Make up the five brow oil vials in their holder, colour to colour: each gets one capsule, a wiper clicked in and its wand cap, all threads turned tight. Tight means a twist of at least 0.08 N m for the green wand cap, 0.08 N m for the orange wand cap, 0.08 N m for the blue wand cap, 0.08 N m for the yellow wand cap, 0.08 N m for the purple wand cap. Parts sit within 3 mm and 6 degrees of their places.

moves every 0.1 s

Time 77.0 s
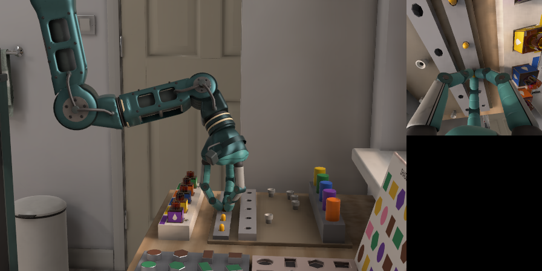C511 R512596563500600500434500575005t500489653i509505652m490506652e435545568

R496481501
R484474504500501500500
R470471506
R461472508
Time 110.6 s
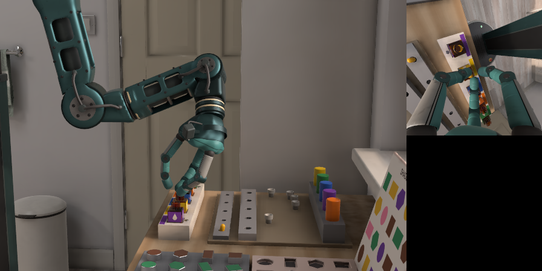C511 R487584552456589494445478580013t500485653i516509653m490506652e439545568

hold
Rt500498499m498501500
hold
hold
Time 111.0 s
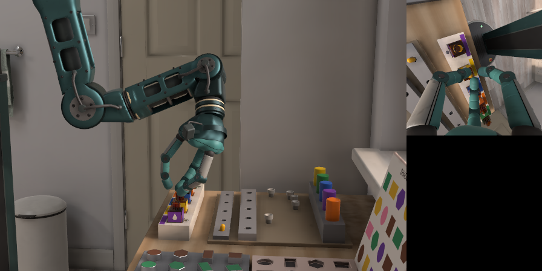C511 R487584552456589494445478580014t500484652i516509653m489506652e439545568

Rt500497500m498501500
Rt500496501
hold
Rm498501500
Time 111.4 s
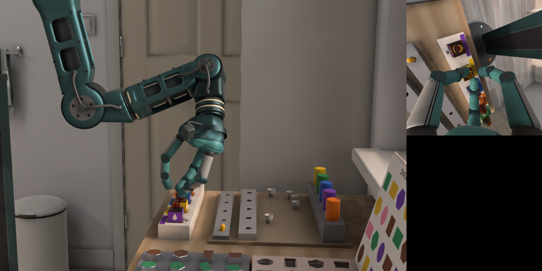C511 R487584552456589494445478580017t500480653i516509653m488507651e439545568

hold
Rm498501500
Rm497502501
hold
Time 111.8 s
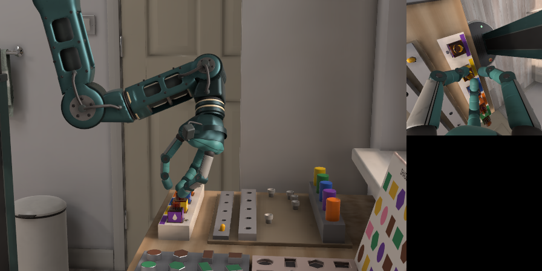C511 R487584552456589494445478580019t500480653i516509653m487507651e439545568

Rm496502502
hold
Rm496502502
R501499500
